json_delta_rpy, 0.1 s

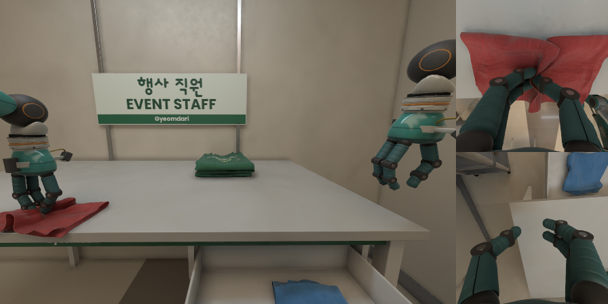R 520 -386 908, 10 0 -99, 1 100 0, 35, tips 0 -27 146, 12 25 147, -12 25 147. L 551 465 828, 1 1 -100, -9 -100 -1, 0, tips 0 9 145, 12 -2 146, -12 -3 146. Base. Head 0 9. Camera 195 0 1021, 99 0 -15, 0 -100 0

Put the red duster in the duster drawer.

{"left": {"position": {"x": -0.1, "y": -0.1, "z": 5.7}, "rotation": {"roll": -0.5, "pitch": 0.0, "yaw": 0.0}}}
